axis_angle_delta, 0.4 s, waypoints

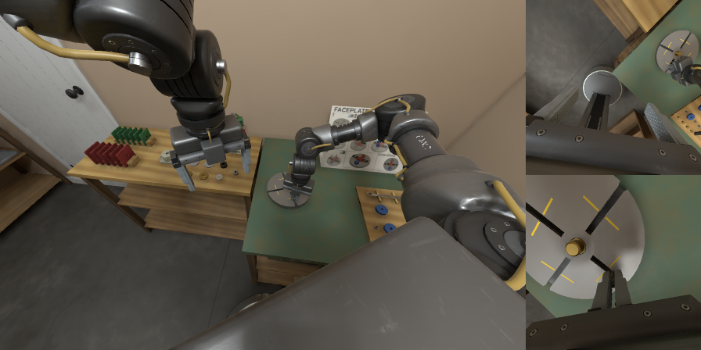R 448 -324 42, 0 0 -100, -71 -70 0, 7. L 384 -45 389, 0 0 -100, 0 -100 0, 110. Base. Camera 121 -31 673, 60 -26 -76, -40 -92 0

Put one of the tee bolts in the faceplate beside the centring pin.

right position: 1.0 -0.2 0.0; rotation: -0.89 -0.43 0.14 0.1; gripper: 0.0
left position: 0.0 0.0 0.0
base: 0.0 0.0 0.0
